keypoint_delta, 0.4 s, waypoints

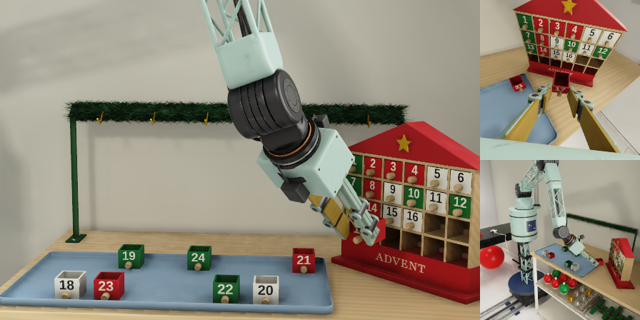R 203 313 1276, 49 68 55, 73 2 -68, 43. Base. Camera 448, 0 15 99, 100 -1 0

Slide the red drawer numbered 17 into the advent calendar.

R582505524535497482510495485 B500500500
